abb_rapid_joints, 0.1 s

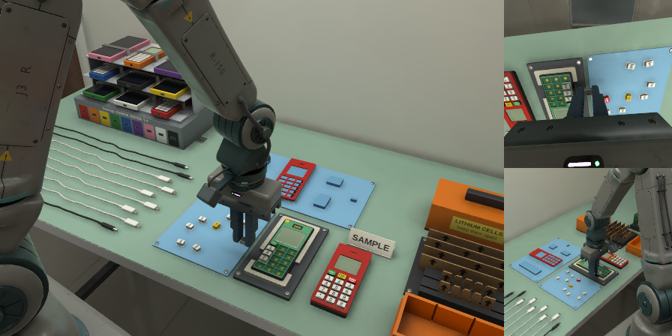R joints 20 19 5 131 -2 30 -20, 411 -95 53, 0 1 -100, -11 99 1, 12. Torso joints 481. Base. Camera -50 -434 588, 67 47 -57, 58 -82 0
MoveAbsJ [19.7,18.5,4.8,131.4,-2.0,30.4,-19.7], vmax, fine, tool0;
g_MoveTo 12.5;
Set_torso [481.2];
Set_base [0.0,0.0,0.0];

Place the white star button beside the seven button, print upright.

MoveAbsJ [24.4,19.0,3.8,131.8,-2.3,29.4,-25.5], vmax, fine, tool0;
g_MoveTo 10.5;
Set_base [-0.2,0.0,0.0];
